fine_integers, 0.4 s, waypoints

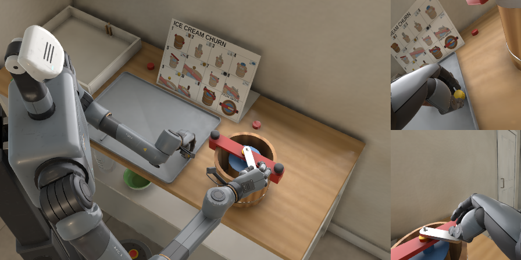R 622 -43 249, 39 71 -59, 91 -21 35, 13, tips 17 32 123, 25 62 125, 6 62 125, -13 40 67. L 448 220 36, 1 0 -100, -60 -80 -1, 18, tips 17 -28 124, 25 -63 125, 6 -62 125, -13 -40 61. Base. Camera 260 -834 1572, 12 59 -79, 97 -23 -2
62210,-4324,24906,-18712,-17755,-12499,1271,1676,3239,12333,2483,6162,12462,560,6160,12467,-1311,4029,6689,44846,21955,3631,-29752,9926,-113,1812,1671,-2792,12353,2499,-6348,12511,560,-6160,12490,-1322,-4018,6090,0,0,0

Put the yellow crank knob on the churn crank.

62195,-4327,24919,-18712,-17756,-12500,1270,1688,3301,12262,2477,6202,12454,560,6076,12381,-1310,4026,6619,45343,21566,13281,-29747,9925,-98,283,1767,-3984,12057,2497,-5838,12327,560,-5649,12283,-1325,-4121,5789,3,0,2
